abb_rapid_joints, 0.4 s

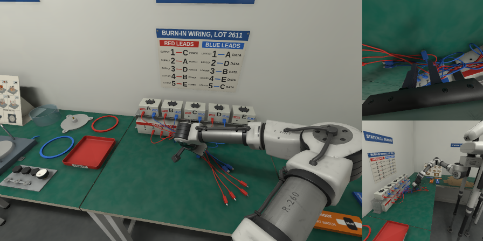R joints 50 105 -108 121 65 -72 -73, 747 -1 86, 43 -22 -88, 48 88 1, 26. Torso joints 654. Base. Head 7 39. Camera 255 11 657, 77 10 -63, 13 -99 0
MoveAbsJ [49.7,105.5,-107.9,120.6,64.8,-72.3,-73.3], vmax, fine, tool0;
g_MoveTo 25.7;
Set_torso [654.0];
Set_base [0.0,0.0,0.0];
Set_head [7.2,38.7];

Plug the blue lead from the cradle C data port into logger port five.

MoveAbsJ [52.0,102.5,-115.5,125.7,44.0,-65.5,-74.8], vmax, fine, tool0;
Set_base [0.2,0.0,0.0];
